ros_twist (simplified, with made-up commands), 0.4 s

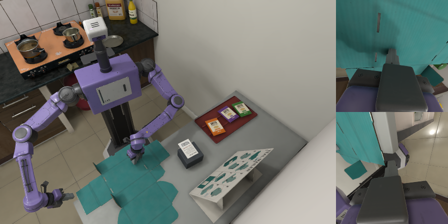R 457 -456 5, -8 58 -81, 12 -81 -58, 0. L 450 -64 15, 6 -26 -96, 17 -95 27, 0. Base. Camera 1041 -155 1215, -54 31 -78, 50 87 -1

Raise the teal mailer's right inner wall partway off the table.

right_twist: {linear: {x: 0.002, y: 0.000, z: -0.007}, angular: {x: 0.00, y: 0.00, z: 0.00}}
right_gripper: {position: 0.000}
left_twist: {linear: {x: 0.000, y: 0.000, z: 0.000}, angular: {x: 0.00, y: 0.00, z: 0.00}}
left_gripper: {position: 0.000}
cmd_vel: {linear: {x: 0.000, y: 0.000}, angular: {z: 0.000}}
